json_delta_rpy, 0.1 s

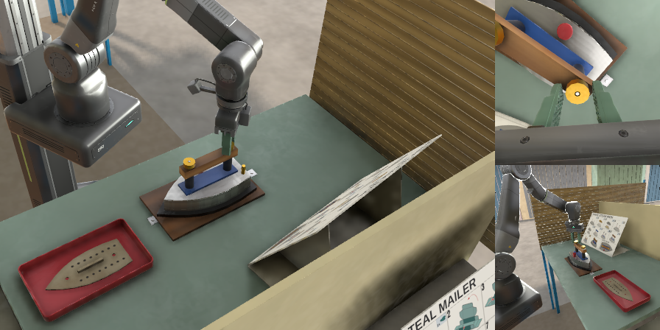R 552 -36 145, 0 0 -100, -29 96 0, 35. Base. Camera 1009 -903 1036, -30 65 -70, 87 48 7

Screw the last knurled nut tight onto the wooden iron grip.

{"arm": {"grip": 0.34}}
